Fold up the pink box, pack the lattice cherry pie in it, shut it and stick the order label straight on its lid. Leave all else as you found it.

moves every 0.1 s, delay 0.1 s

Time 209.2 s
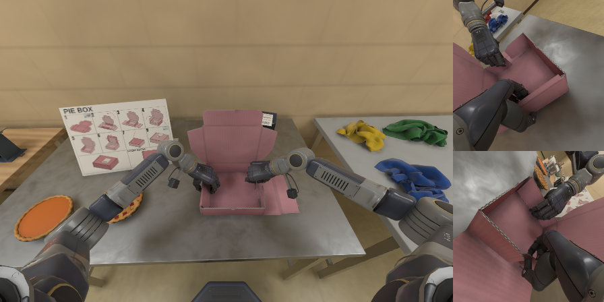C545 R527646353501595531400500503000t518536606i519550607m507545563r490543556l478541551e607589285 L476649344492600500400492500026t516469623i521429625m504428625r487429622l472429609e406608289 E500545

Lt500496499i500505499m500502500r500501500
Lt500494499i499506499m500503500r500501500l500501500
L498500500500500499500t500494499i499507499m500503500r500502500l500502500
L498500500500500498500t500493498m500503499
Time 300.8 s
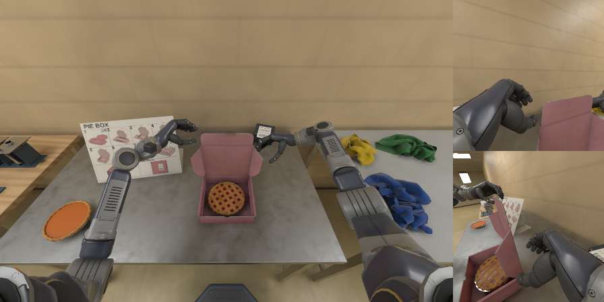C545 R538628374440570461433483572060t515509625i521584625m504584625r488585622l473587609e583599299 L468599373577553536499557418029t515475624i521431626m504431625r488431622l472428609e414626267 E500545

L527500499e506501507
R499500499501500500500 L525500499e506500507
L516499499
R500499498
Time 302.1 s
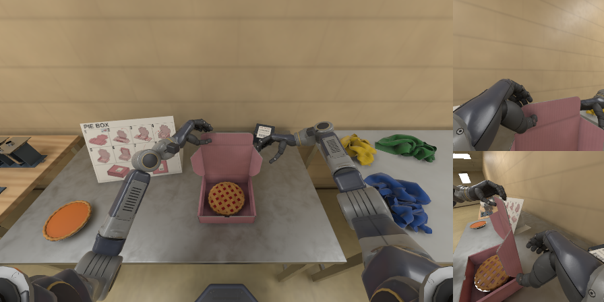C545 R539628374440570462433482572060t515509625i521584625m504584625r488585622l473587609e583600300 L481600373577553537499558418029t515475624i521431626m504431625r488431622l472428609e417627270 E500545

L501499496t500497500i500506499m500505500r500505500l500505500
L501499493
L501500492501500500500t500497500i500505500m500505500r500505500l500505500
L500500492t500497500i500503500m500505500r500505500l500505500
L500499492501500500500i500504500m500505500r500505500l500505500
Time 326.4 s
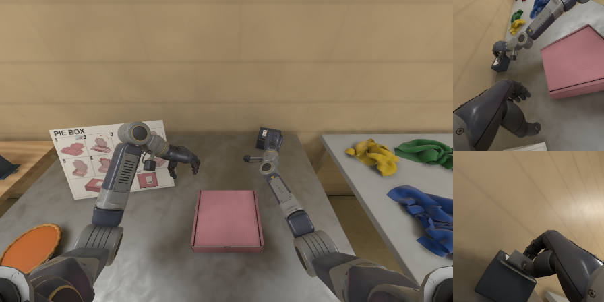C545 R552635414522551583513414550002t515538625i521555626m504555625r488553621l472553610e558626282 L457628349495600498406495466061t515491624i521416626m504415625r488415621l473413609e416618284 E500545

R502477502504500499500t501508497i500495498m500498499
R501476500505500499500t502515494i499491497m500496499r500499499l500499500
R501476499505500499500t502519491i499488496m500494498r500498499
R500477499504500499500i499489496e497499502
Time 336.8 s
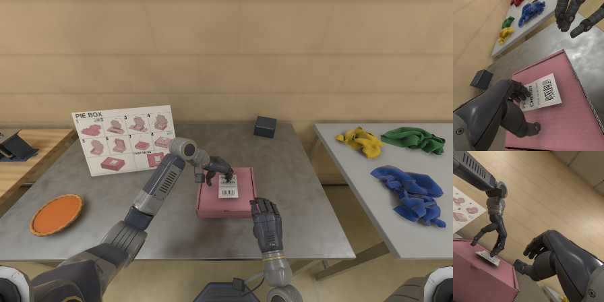C545 R520629316488547587494412547015t515532624i521562626m504562625r488562621l473565610e573615197 L490643351497600500406497466060t515491624i521415625m504416625r488415621l473413609e429622287 E500545

hold
L500495488m499493502
L500487477
L500493469i501500500m500500499
L500504466m501505499e498513476
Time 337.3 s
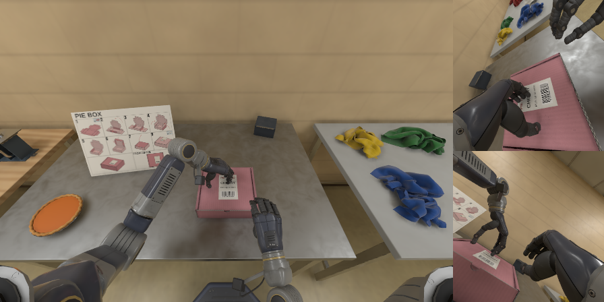C545 R520629315488547587494412547015t515532624i521562626m504562625r488562621l473565610e573615196 L490639344495600499406495466064t515491624i520415625m503409627r488415621l473413609e428625282 E500545

L500508477m501505499e498509482
L500508492
L500507500m500502499
L499507500
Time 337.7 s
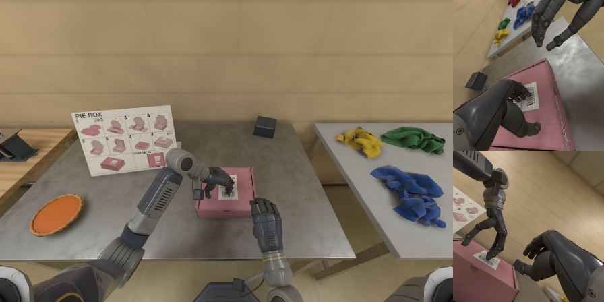C545 R520629316488547587494412547015t515532624i521562626m504562625r488562621l473565610e573615197 L490643337495600499406495466061t515491624i521416625m504415626r488415621l473413609e428627278 E500545

hold
L499506500m499500501
L499506500
hold
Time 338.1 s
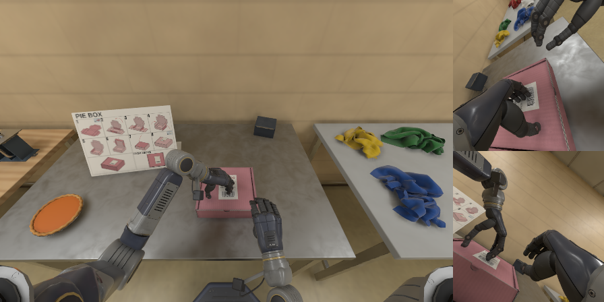C545 R520629316488547587494412547015t515532624i521562626m504562625r488562621l473565610e573615197 L490643337497600499406497467060t515491624i521416625m504416625r488415621l473413609e428628277 E500545

R500499500t500496500i500505500m500504500r500505500l500504500 L497503500
R503496500t500487500i500513500m500512500r500511500l500513500 L491488502
R506493500t500482500i500517500m500517500r500517500l499517500 L482473505i499500500m499500501
R506491499t500486500l500513499 L470471509
R506491499r500508500 L459478511i500501500
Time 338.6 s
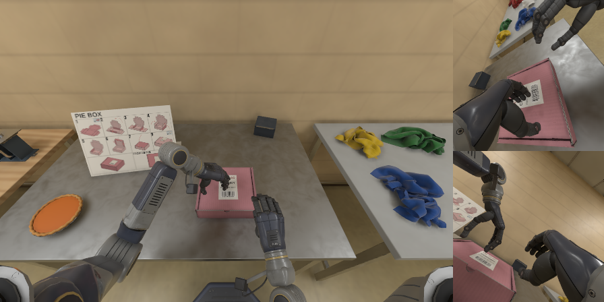C545 R522626315488547587494412547048t515516624i521578626m504578625r488578622l472581610e574613195 L482635339495600498406495467061t515491624i520415625m503415626r488415621l473413609e425625281 E500545

R507491498 L455482512i501500500m501500500
R507491499 L455483513
R507492499 L456483513
R507492499 L459484511
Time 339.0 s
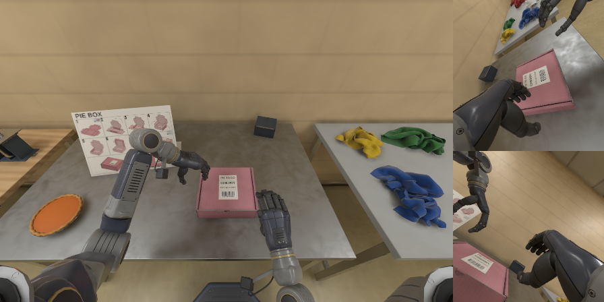C545 R525623316488547587494412547052t515513624i521580626m504580625r487581622l473583609e575612195 L465628344495600498406495467061t515491624i521415625m504415626r488415621l473413609e420621283 E500545

R504495499 L475490506
L492497501
hold
hold
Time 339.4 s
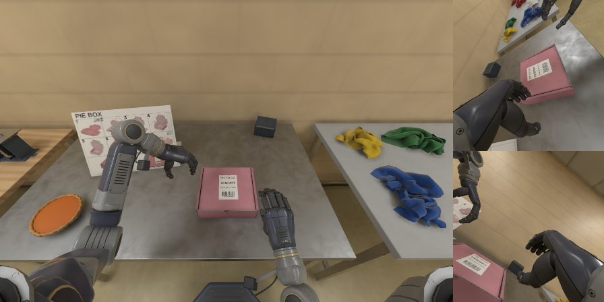C545 R526621315488547587494412547052t515513624i521580626m504580625r487581622l473583609e576610194 L456625347495600498406495467061t515491624i521415625m504415626r488415621l473413609e416618285 E500545

hold
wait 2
R500499498
hold
hold
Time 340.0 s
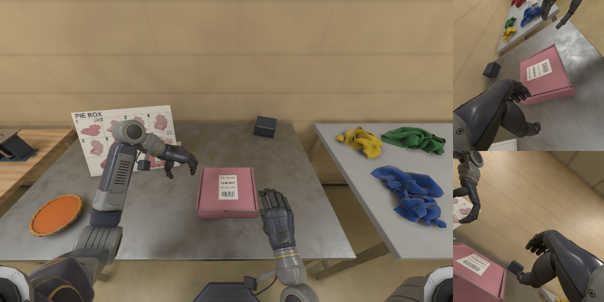C545 R526621315488547587494412547052t515513624i521580626m504580625r487581622l473583609e576610193 L456625347495600498406494467061t515491624i521415625m504415626r488415621l473413609e416618285 E500545

hold
hold
hold
hold
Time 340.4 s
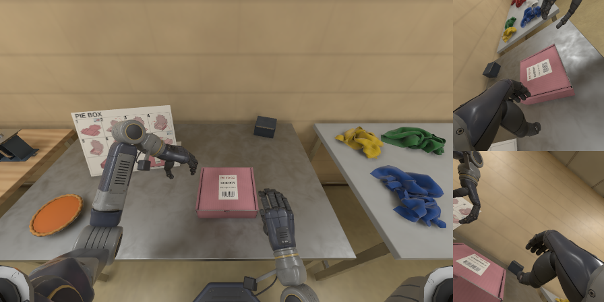C545 R526621315488547587494412547052t515513624i521580626m504580625r487581622l473583609e576610193 L456625347495600498406494467061t515491624i521415625m504415626r488415621l473413609e416618285 E500545

hold
hold
hold
hold
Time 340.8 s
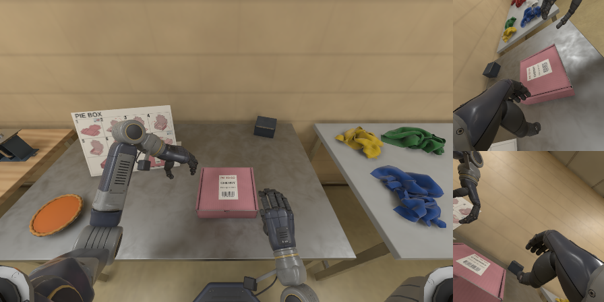C545 R526621315488547587494412547052t515513624i521580626m504580625r487581622l473583609e576610193 L456625347495600498406494467061t515491624i521415625m504415626r488415621l473413609e416618285 E500545

done
